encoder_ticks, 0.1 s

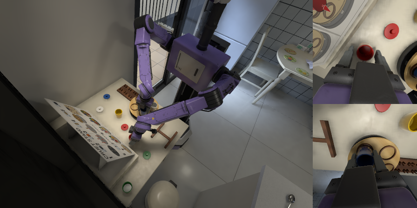R joints 129 4 38 101 -31 -54 50, 465 -40 95, 1 0 -100, 39 -92 0, 48. L joints 107 5 38 65 -27 -50 -7, 626 43 49, 15 -21 -97, -82 -58 0, 65. Torso joints 717. Base. Camera 874 325 885, -51 -35 -79, -69 71 14
3520,2094,2480,3192,1697,1435,2616,48,3267,2103,2480,2789,1740,1483,1963,65,717,0,0,2048

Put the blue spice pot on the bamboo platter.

3508,2093,2479,3191,1682,1443,2623,38,3250,2098,2475,2780,1734,1498,1957,65,718,0,0,2048
